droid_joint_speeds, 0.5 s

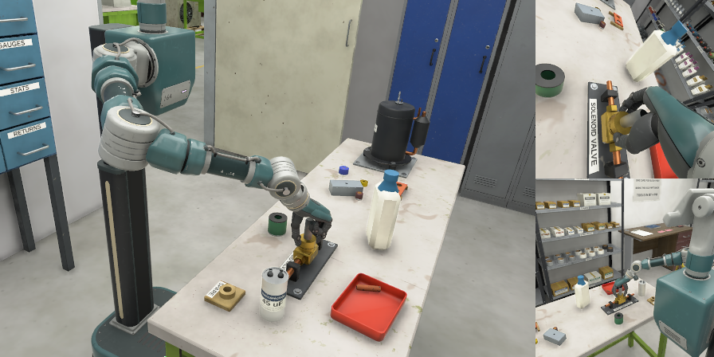R joints 79 47 -99 87 97 -38 -22, 592 -118 919, -1 0 -100, 57 82 -1, 36, tips 14 22 124, 24 73 125, 6 74 125, -10 40 58, -21 40 53. Torso joints 766. Base. Camera 854 -996 1525, -36 82 -44, 90 43 7

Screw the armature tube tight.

[0.07, 0.00, -0.14, 0.39, -1.50, -0.22, 2.38, 0.78, 0.000, 0.000, 0.000, 0.000, 0.000, 0.000, 0.000, 0.000, 0.000, 0.000, 0.002, -0.002, -0.001, 0.002, -0.002, -0.002, 0.000, 0.000, 0.000]
